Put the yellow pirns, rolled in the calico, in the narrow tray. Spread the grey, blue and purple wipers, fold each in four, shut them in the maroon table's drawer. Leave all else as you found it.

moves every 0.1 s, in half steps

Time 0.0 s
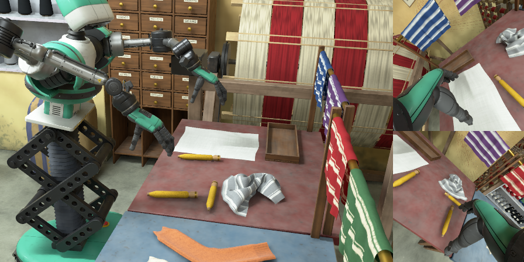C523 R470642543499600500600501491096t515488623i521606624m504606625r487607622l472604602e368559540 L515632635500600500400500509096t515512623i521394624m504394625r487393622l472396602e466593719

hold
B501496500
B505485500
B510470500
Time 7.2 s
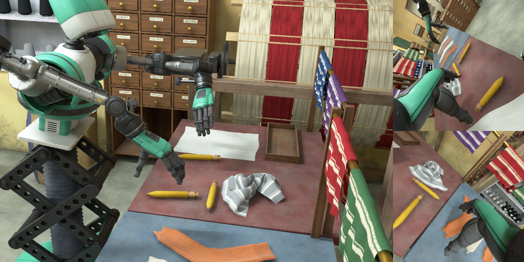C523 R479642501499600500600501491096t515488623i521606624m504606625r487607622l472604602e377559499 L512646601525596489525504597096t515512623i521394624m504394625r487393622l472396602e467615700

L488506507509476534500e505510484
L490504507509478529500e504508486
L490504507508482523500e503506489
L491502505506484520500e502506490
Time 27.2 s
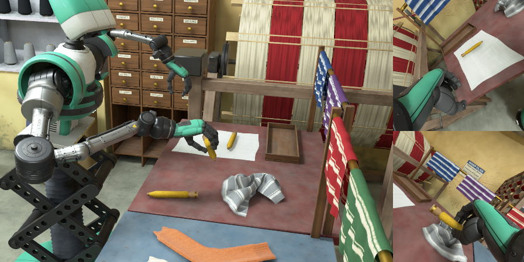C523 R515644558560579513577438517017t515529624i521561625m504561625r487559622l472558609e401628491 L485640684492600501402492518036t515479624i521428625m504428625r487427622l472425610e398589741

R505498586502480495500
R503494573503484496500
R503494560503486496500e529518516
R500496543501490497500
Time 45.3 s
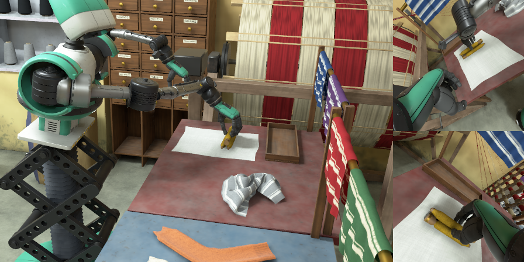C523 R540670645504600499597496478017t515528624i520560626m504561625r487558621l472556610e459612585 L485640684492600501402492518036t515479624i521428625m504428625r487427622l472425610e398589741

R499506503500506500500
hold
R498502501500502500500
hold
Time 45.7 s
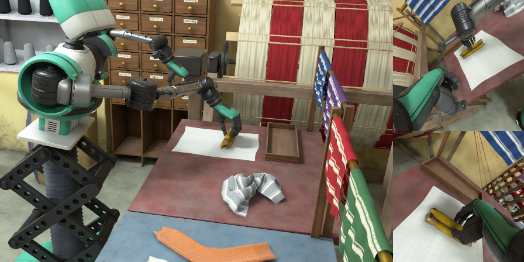C523 R540670646504600499597496475017t515528624i520560626m504561625r487558621l472556610e458612587 L485640684492600501402492518036t515479624i521428625m504428625r487427622l472425610e398589741

hold
hold
hold
Rt500509498i500495499m500498499
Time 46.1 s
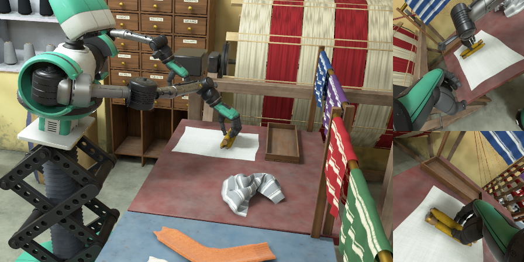C523 R539670646504600499597496475017t515528624i520560626m504561625r487558621l472556610e458612587 L485640684492600501402492518036t515479624i521428625m504428625r487427622l472425610e398589741

Rt499500500i500499500m500499500
Rt500499500i500501500m500501500r500501500l500501500
Rt500499500i500501500m500502500r500502500l500502500
Rt500499500i500502500m500503500r500503500l500503500
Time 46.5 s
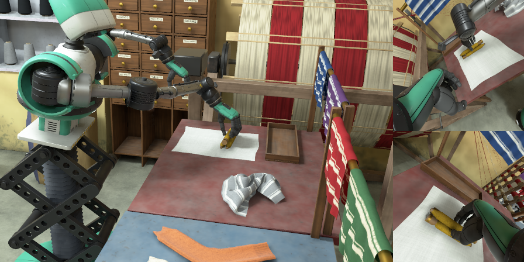C523 R539670646504600499597496475021t515526625i520562626m504562625r487559621l472557610e458612587 L485640684492600501402492518036t515479624i521428625m504428625r487427622l472425610e398589741

Rt500498500i500503500m500504500r500504500l500504500
Rt500494500i500509500m500508500r500509500l500507500
Rt500495500r500510500l499513500
Rt500499500i500505500l500511500
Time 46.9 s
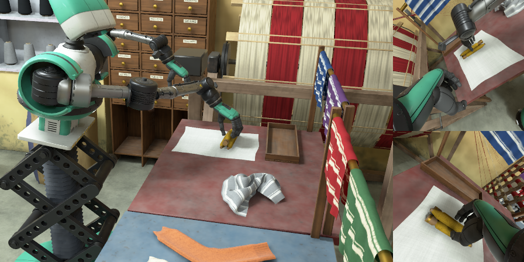C523 R539671646504600499597496475032t515521625i520569626m504569625r487567621l472565610e458612587 L485640684492600501402492518036t515479624i521428625m504428625r487427622l472425610e398589741

Rr501503500l501508500
Rt500502500r501501500
Ri501500499
hold
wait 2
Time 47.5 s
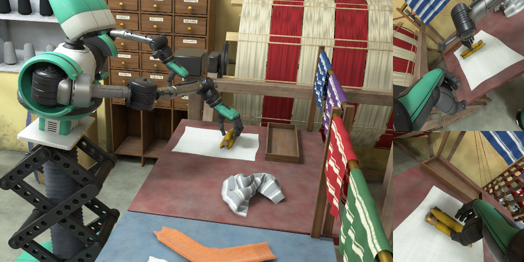C523 R540670646504600499597496475032t515523625i521570625m504571625r488571621l473573610e458612587 L485640684492600501402492518036t515479624i521428625m504428625r487427622l472425610e398589741

R500496500t500499500i500502500m500502500r500502500l500502500
R502490499500498500500
R502482499500496500500
R502476499500494500500t500499500
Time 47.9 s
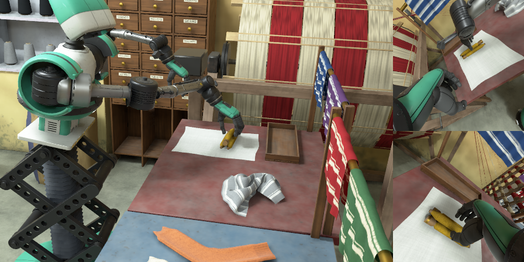C523 R540668646504600499597496477035t515522625i521572625m504572625r488573621l473574610e459611586 L485640684492600501402492518036t515479624i521428625m504428625r487427622l472425610e398589741

R503468501500492500500
R504464500500490500500
R504464498500490500500
R502470499501492502500
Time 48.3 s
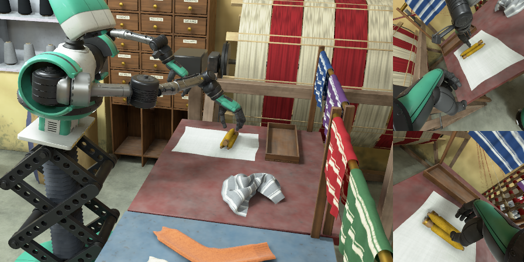C523 R540661646504600499599496483036t515522625i521572625m504572625r488573621l473574610e461609583 L485640684492600501402492518036t515479624i521428625m504428625r487427622l472425610e398589741

R502478499e504484491
R502488499500498500500
hold
R500496500
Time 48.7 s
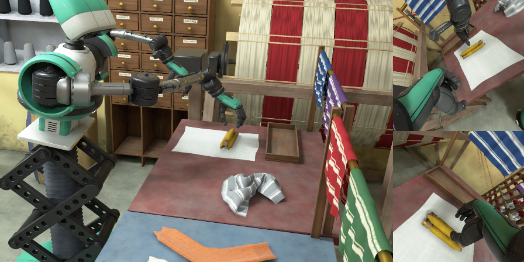C523 R541659646504600499599496485036t515522625i521572625m504572625r488573621l473574610e461606582 L485640684492600501402492518036t515479624i521428625m504428625r487427622l472425610e398589741

hold
hold
hold
B502496500
B509485500
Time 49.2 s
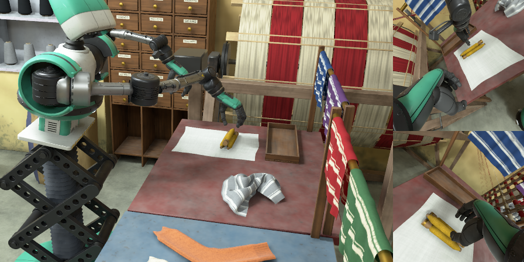C523 R541659645504600499599496485036t515522625i521572625m504572625r488573621l473574610e461606581 L485640684492600501402492518036t515479624i521428625m504428625r487427622l472425610e398589741

B516472500
B521465500
B519467500
B514477500
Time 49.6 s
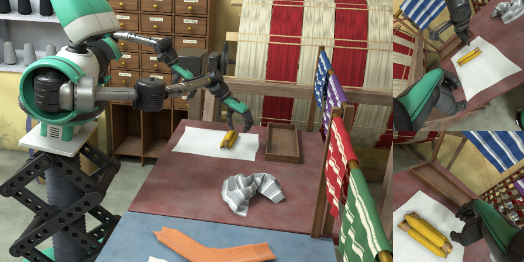C523 R548659631503600500599497484036t515522625i521572625m504572625r488573621l473574610e468606569 L492640670492600502402492518036t515479624i521428625m504428625r487427622l472425610e404589728

hold
hold
hold
hold
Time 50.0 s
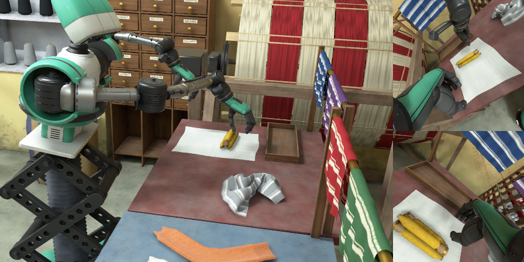C523 R548659631504600499599496485036t515522625i521572625m504572625r488573621l473574610e469606566 L492640670492600501402492518036t515479624i521428625m504428625r487427622l472425610e405589725

hold
hold
hold
hold
